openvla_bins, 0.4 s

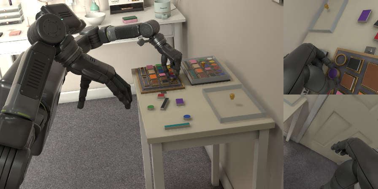R -95 20 940, 8 90 44, 100 -8 -1, 96, tips 15 -12 123, 21 106 124, 4 106 125, -13 107 122, -28 104 102. L 132 -83 1625, 10 90 43, -83 -16 54, 12, tips 15 -28 124, 15 -64 125, 7 -45 63, -10 -42 56, -22 -41 51. Base. Camera 684, -8 -90 -44

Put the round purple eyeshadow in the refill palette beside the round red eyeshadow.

128 128 128 128 128 128 255 128 128 128 128 128 128 128 128 128 128 128 128 128 128 128 128 128 128 128 128 128 31 128 135 130 127 121 130 128 128 128 128 128 128 128 128 128 128 128 128
